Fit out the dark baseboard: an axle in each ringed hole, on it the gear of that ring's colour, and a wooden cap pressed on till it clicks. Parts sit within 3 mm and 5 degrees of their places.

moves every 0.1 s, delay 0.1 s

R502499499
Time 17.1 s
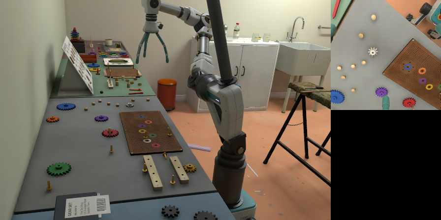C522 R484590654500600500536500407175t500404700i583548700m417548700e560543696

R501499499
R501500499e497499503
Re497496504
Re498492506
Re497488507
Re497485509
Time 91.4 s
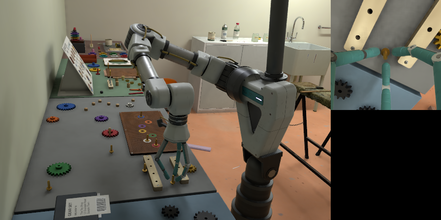C522 R517648467500600500597500524023t500482699i515509699m485509699e480546542

hold
R501500499
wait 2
Rt500505500i497498500m504498500
hold
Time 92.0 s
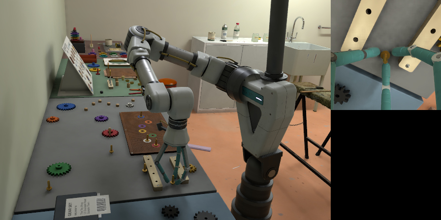C522 R517651467500600500597500524023t500482699i515509699m485509699e480548541

Rt500505500i497498500m504498500
Rt500505500i497498500m504498500
Rt500505500i497498500m503498500
Rt500505500i497498500m504498500
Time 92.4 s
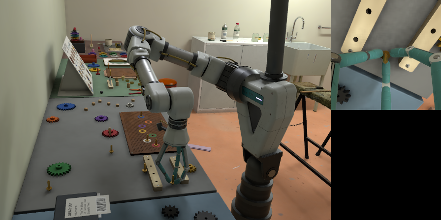C522 R517651467500600500597500524010t500490699i511507699m490506699e480548541

Rt500505500i497498500m504498500
Rt500499500i497498500m500499500
Rt500499500i501500500
Rt500506498i496498498m506496497
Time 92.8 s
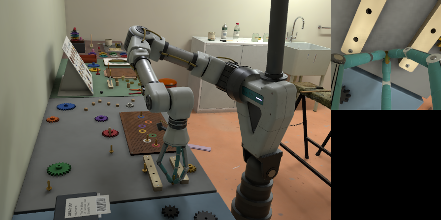C522 R517651467500600500597500524006t500491700i509505699m492505700e480548541

Rt500509497i493496497m509495497
Rt500506498i494497498m507496498
Rm506495498
R501498499
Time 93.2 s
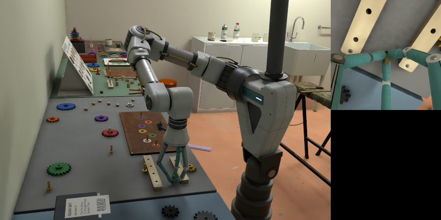C522 R517651467500600500597500524004t500494699i508505699m493505699e480548541

R501495499
R501490499
R501483500
R502477500
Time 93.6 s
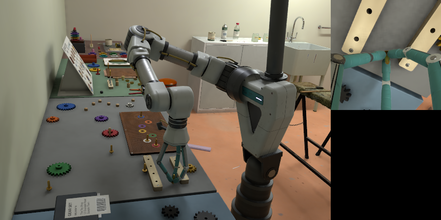C522 R517649467500600500597500524004t500494699i508505699m493505699e480547542

R501470503
R499464508
R495464521
R490469538
